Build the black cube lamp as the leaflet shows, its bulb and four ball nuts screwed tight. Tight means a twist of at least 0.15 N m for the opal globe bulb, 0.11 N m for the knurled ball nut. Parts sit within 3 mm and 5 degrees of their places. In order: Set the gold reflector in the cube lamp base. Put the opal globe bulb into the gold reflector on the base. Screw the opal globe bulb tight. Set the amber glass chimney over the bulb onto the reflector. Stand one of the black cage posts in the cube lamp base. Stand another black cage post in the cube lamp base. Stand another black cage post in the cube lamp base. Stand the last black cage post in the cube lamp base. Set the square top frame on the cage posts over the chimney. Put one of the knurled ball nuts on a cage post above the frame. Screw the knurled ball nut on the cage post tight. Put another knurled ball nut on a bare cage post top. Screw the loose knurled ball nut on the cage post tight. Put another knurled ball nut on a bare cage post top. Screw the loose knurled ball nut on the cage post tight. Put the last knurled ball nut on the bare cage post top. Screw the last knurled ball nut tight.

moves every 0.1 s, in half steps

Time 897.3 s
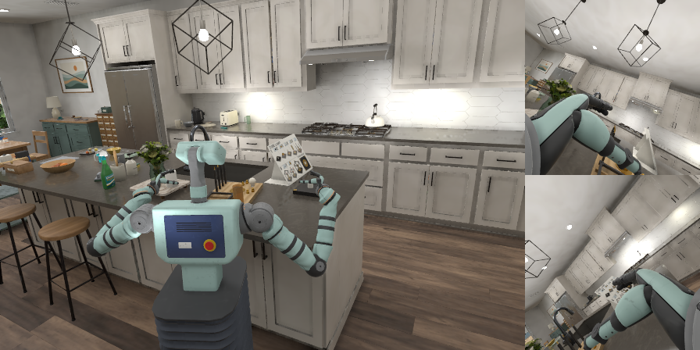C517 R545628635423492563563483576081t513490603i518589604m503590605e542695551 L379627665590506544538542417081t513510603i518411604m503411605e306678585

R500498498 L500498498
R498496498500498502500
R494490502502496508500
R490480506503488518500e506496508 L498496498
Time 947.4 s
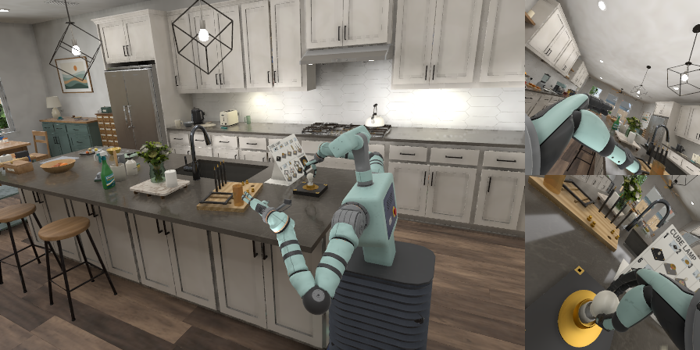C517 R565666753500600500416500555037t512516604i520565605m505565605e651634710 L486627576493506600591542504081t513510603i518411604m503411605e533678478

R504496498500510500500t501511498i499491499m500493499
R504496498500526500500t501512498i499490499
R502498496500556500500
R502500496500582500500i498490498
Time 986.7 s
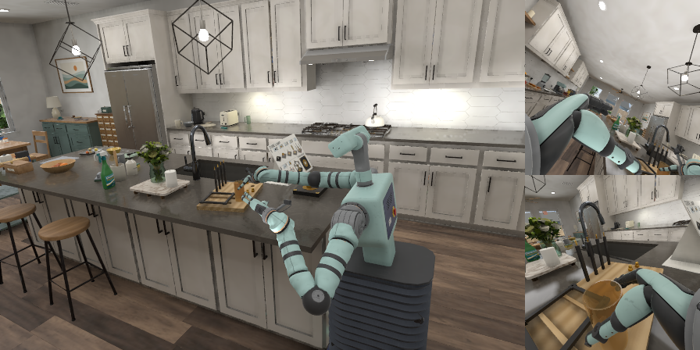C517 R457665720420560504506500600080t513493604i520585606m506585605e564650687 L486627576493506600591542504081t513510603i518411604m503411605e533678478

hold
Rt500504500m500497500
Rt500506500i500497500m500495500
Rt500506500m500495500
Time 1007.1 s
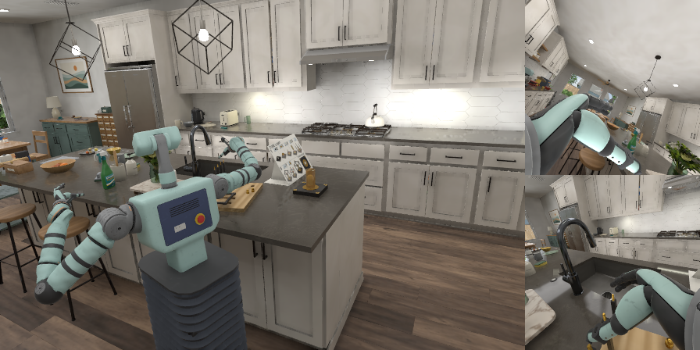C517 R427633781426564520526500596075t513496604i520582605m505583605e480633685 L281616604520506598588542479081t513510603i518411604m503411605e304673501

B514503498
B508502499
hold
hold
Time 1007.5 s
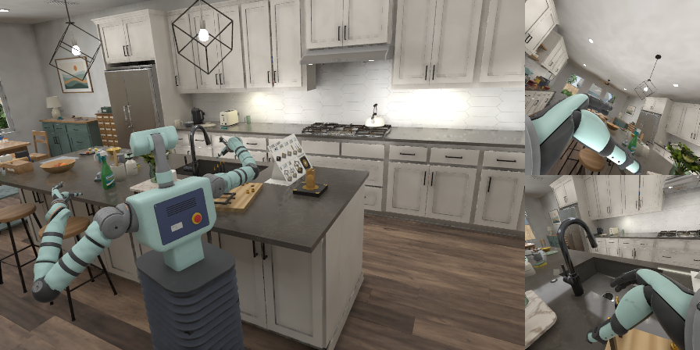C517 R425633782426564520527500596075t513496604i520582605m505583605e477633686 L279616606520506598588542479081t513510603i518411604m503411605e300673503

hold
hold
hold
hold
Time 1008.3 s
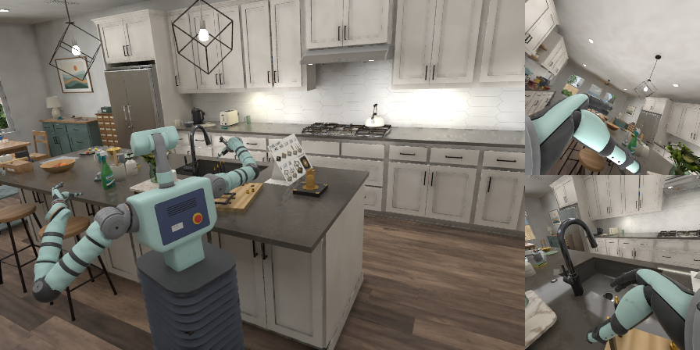C517 R425633782426564520527500596075t513496604i520582605m505583605e477633687 L279616606520506598588542479081t513510603i518411604m503411605e300673503

Rt500498500i498503500m499484496
Rt500496500i495505499m499463482
Rt500495499i494505498m500461466
Rt500496499i495503499m500474465
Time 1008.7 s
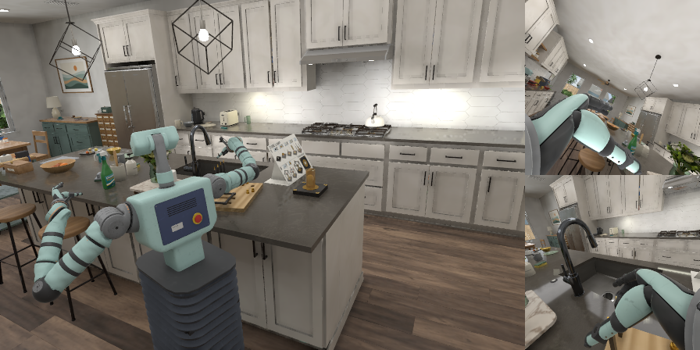C517 R425633782426564520527500596061t513491604i515588604m504542580e477633687 L279616606520506598588542479081t513510603i518411604m503411605e300673504

Rm501489478
Rm501497492
Rm500499495
R500496498t500505501i500499500
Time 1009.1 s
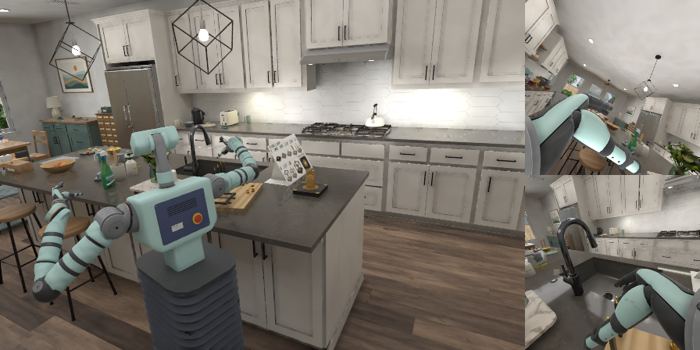C517 R425633782426564520527500596061t513490603i513589604m505537564e477633687 L279616606520506598588542479081t513510603i518411604m503411605e300673503

R510494508t500512501i500493501
R525492523t500516501i500489501
R540488540502500502500t500513500i500485501
R550490550t500512500i500486500
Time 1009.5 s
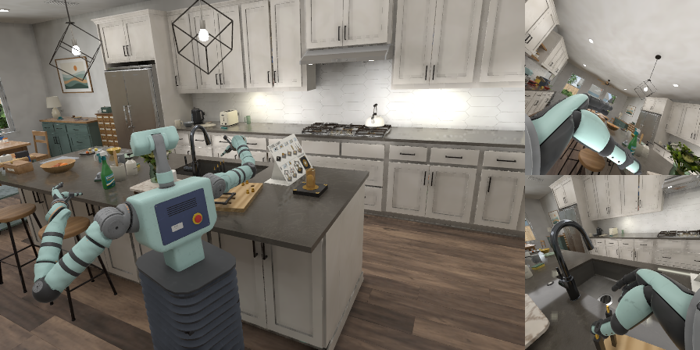C517 R432632789425563520526500597038t513506604i513575605m505537563e473632689 L279616606520506598588542479081t513510603i518411604m503411605e300673504

R542520542502500502500t500513500i500487500
R527560527t500513500i500488500
R511574515502502502500t500504500i500493500
R498570506t500502500i500495500
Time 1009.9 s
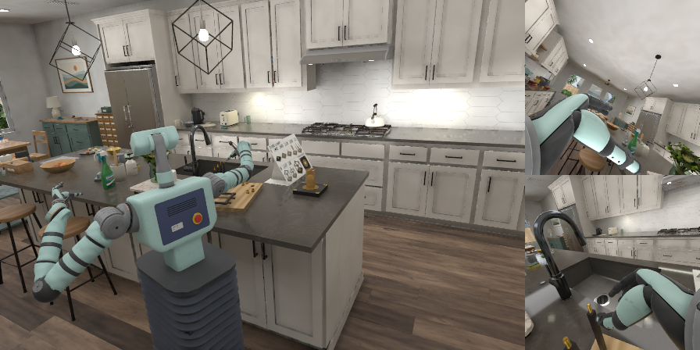C517 R436644795424562520526500597020t513517605i513562605m505537563e467636692 L279616606520506598588542479081t513510603i518411604m503411605e300673503

R486552501t500502500i500496500
R480532501500500502500t500499500i500499500
R484514499t500505499i500494499m500500499
Rt500501500i500499500m501500500
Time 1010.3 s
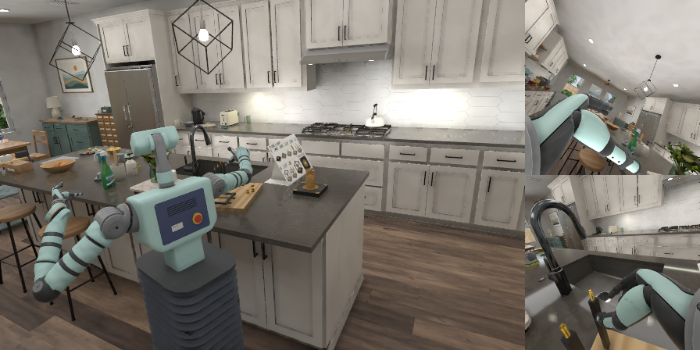C517 R433651796424561520526500597016t513519604i513558605m505537562e465641692 L279616606520506598588542479081t513510603i518411604m503411605e300673503

Rt500506499i500494499m500500499
Rt500499500i500501500m500500501
Rt500500501
Rt500499501
R500496498
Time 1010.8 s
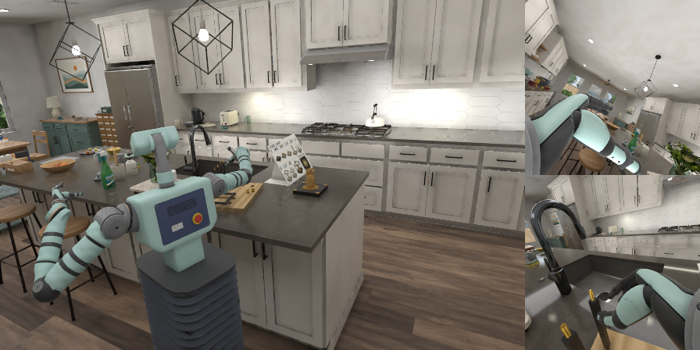C517 R433651796424561520526500597015t513520605i513558605m505537563e466641692 L279616606520506598588542479081t513510603i518411604m503411605e300673503

hold
Rm500500499
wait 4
R500494496
hold
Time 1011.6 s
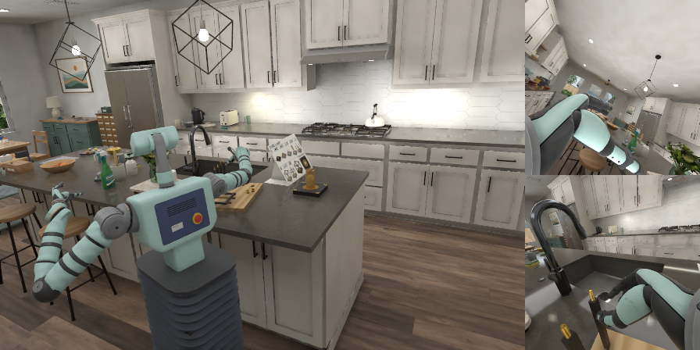C517 R433651796424562520526500597015t513520605i513558605m505537562e465641692 L279616606520506598588542479081t513510603i518411604m503411605e300673503

hold
R488506499
R476516501
R474520501
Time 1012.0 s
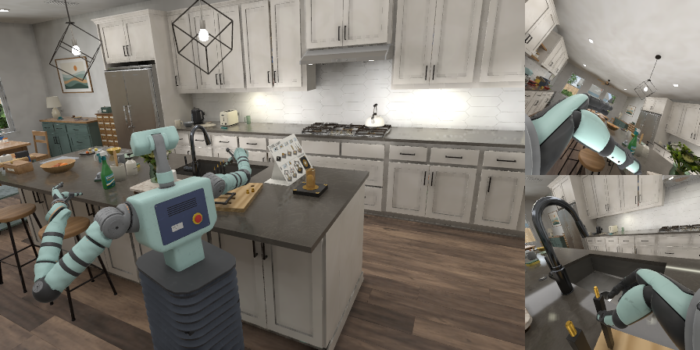C517 R430654796424562520526500597015t513520605i513558605m505537562e464642693 L279616606520506598588542479081t513510603i518411604m503411605e300673503

R478516501
R488506501
hold
R500496496
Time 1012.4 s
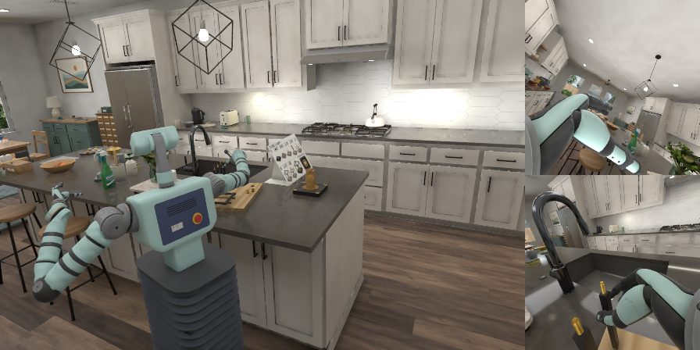C517 R427656797424562520526500597015t513520605i513558605m505537562e462644693 L279616606520506598588542479081t513510603i518411604m503411605e300673503

Rt500504499i500499500
Rt500507499i500497500
Rt500506500
Ri500497500
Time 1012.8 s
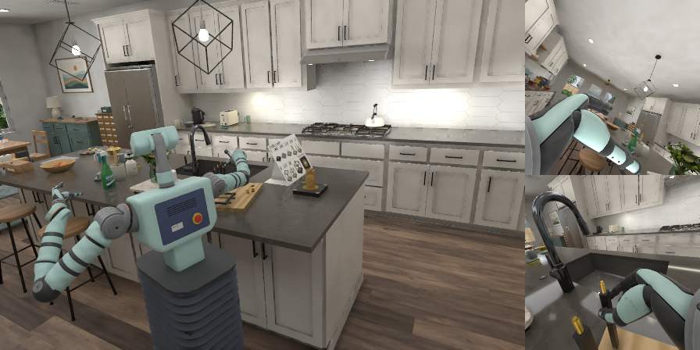C517 R427656797424562520526500597008t513526604i513556605m505537562e463644693 L279616606520506598588542479081t513510603i518411604m503411605e300673503

Rt500503500i500497500
Rt500505500i500497500
Rt500505500i500497500
Rt500505500i500497500
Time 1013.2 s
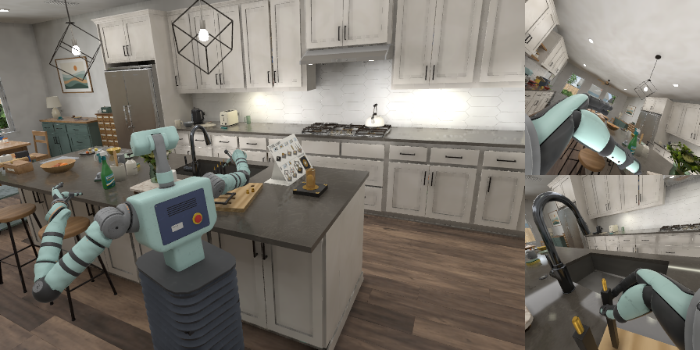C517 R427656797424562520526500597002t513530605i513553605m505537562e463644693 L279616606520506598588542479081t513510603i518411604m503411605e300673503

Rt500505500i500496500
Rt500503499i500498500
Rt500507497i500494498m500500498
Rt500509496i501491497m500500497
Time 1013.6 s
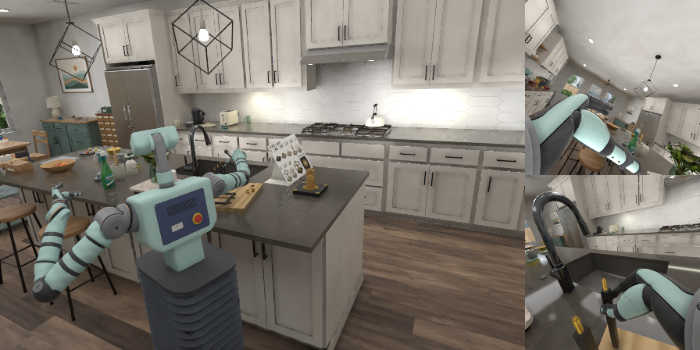C517 R427656797424562520526500597000t513532604i513552605m505537561e463644693 L279616606520506598588542479081t513510603i518411604m503411605e300673503

hold
Rt501510497i502490497m500500497
hold
Rm500500497
hold
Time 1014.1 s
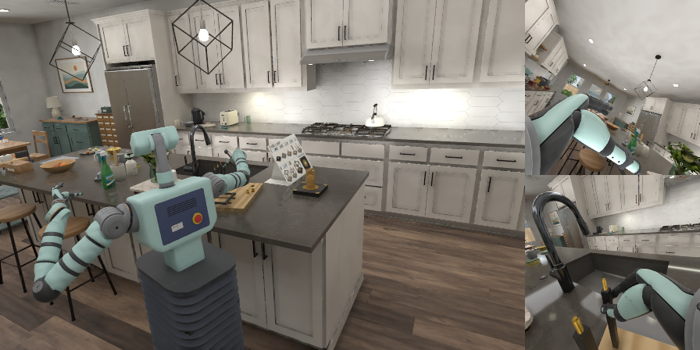C517 R427656797424562520526500597000t513532604i514552605m505537557e463644693 L279616606520506598588542479081t513510603i518411604m503411605e300673503

R500494496
R500482496m500500498
R500468498
R500456496
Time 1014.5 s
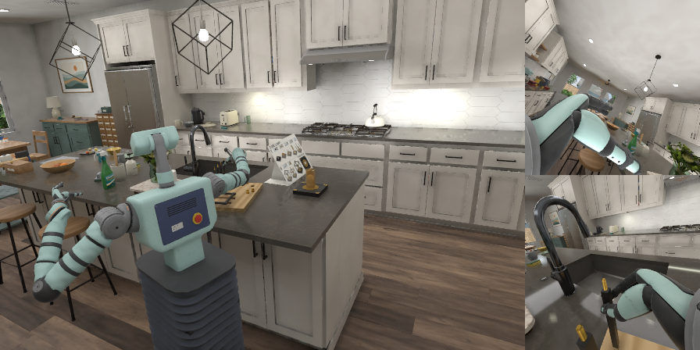C517 R427652797424562520526500597000t513532604i514552605m505537555e463642694 L279616606520506598588542479081t513510603i518411604m503411605e300673503

R502448496500502498500m500500498
R500434496500508500500
R500420494500514500500
R498406494502518500500
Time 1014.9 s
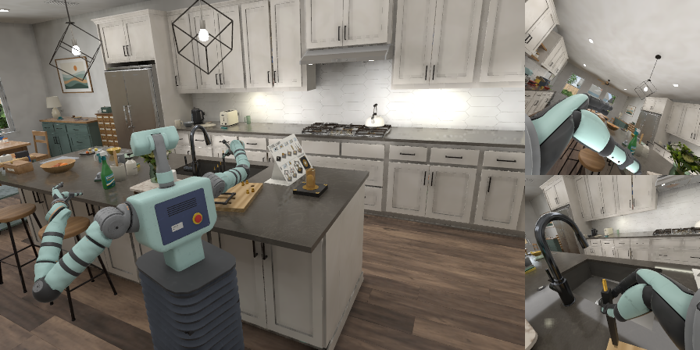C517 R427637797426562526533500594000t512532604i514552605m505537553e464636694 L279616606520506598588542479081t513510603i518411604m503411605e300673503

R498396494502522500500
R498392492500526500500
R498392492500526500500
R498392494500526500500
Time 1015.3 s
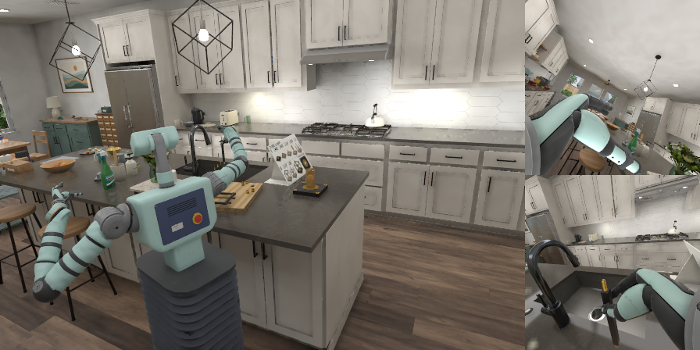C517 R427615797432562540551500586000t512532604i514552605m505537553e463624695 L279616606520506598588542479081t513510603i518411604m503411605e300673504

R498396490500526500500
R501412468502528500500
R505436442502528500500
R509464428500524500500
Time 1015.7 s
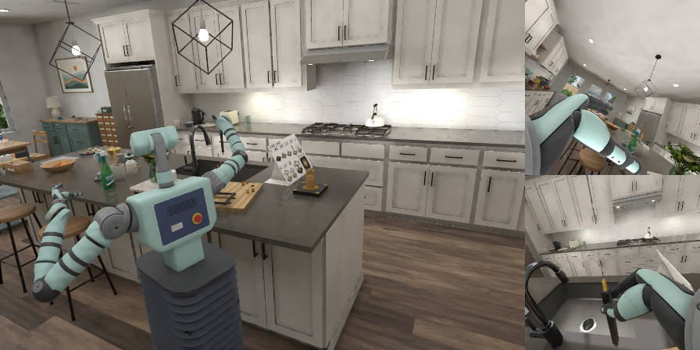C517 R428598789442562554568499574000t512532604i514552605m505537553e463616694 L279616606520506598588542479081t513510603i518411604m503411605e300673503

R511486426500518500500
R507498440500512500500
R500500456498508500500e533470469
R497500476t503509497m500501500
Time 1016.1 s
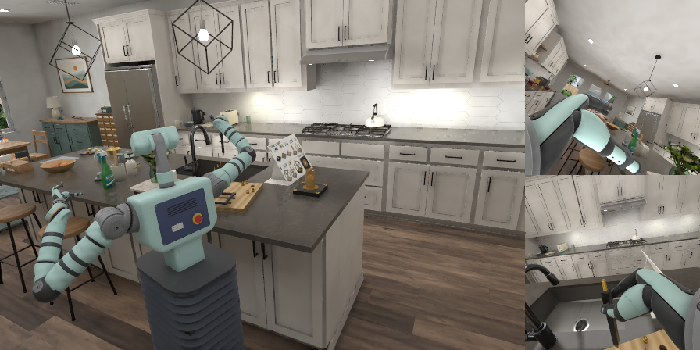C517 R430598779448561559575499567000t512532604i514552605m505537553e474610686 L279616605520506598588542479081t513510603i518411604m503411605e300673503

hold
hold
hold
hold
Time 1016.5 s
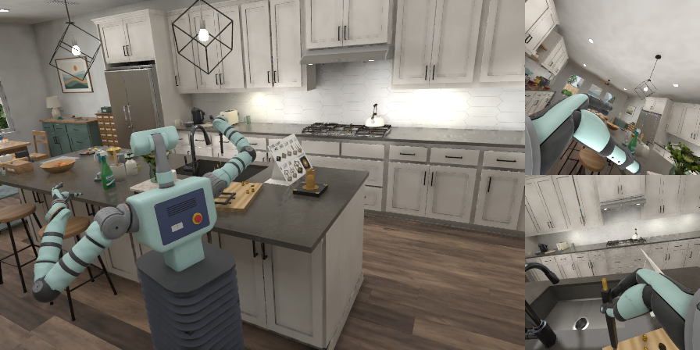C517 R429598779447562558574500567000t514532605i514552605m505538553e474609686 L279616606520506598588542479081t513510603i518411604m503411605e300673504

R502496494
B499500500
B495499501
B489497502
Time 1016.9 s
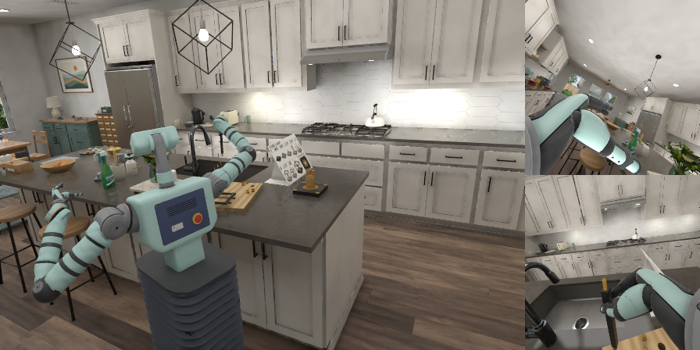C517 R429598778447562558574500567000t514532605i514552605m505538553e475609685 L279616605520506598589542479081t513510603i518411604m503411605e301673503

B483495502
B477494503
B471493504
B466491504
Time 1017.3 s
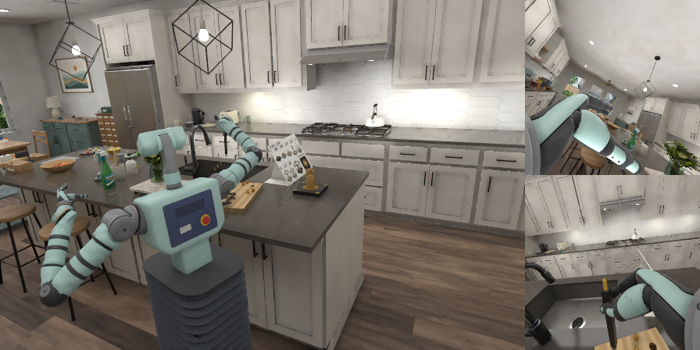C517 R438598772447562558573500568000t514532605i514552605m505538553e483609681 L290616598519506598589542480081t513510603i518411604m503411605e310673497

B461490505
B456489506
Rt500509497 B452488506
B448486506
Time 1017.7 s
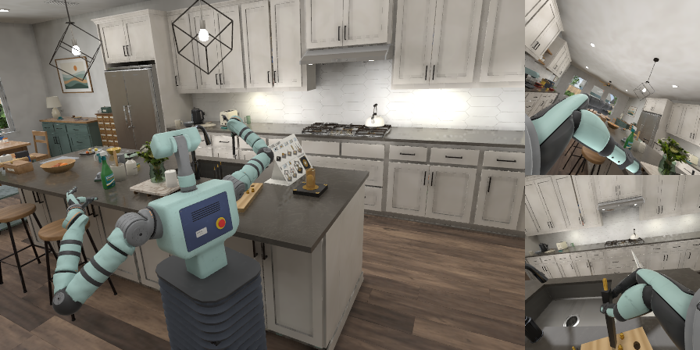C517 R452598763446562557572500569000t513532604i514552605m505538553e498609673 L307616586518506598589542482081t513510603i518411604m503411605e328673486

B444485507
R506498496 B440485508
B437484508
B435483508
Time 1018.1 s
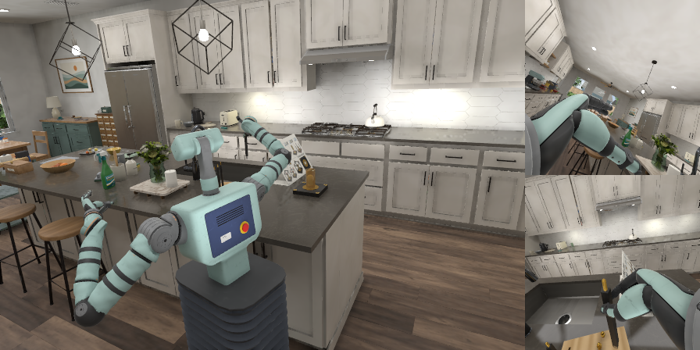C517 R472598751444562556570500571000t513532604i514552605m505538553e519609662 L331616570515506599589542484081t513510603i518411604m503411605e354673471

B433482509
B431482509
B430482509
B430482509
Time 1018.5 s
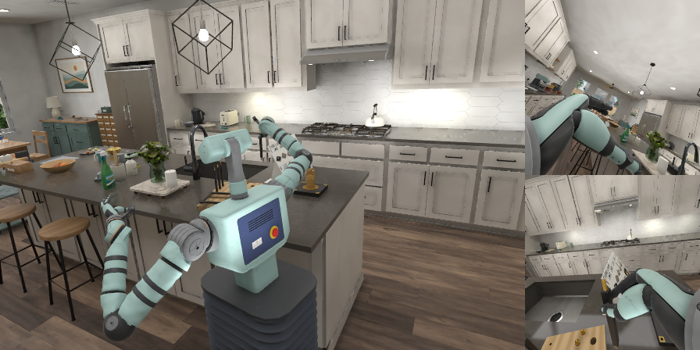C517 R494598737443562554568500573000t513532604i514552605m505538553e544609650 L359616553512506599590542486081t513510603i518411604m503411605e384673455

B429481509
B429481509
B431482509
B433482509
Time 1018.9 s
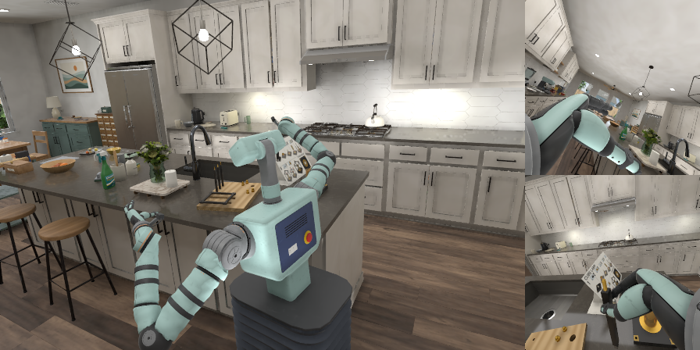C517 R518598724441562552566500575000t513532604i514552605m505538553e569609639 L387616536510506599590542489081t513510603i518411604m503411605e415673439

B434483509
B436484508
B439484508
B442485508
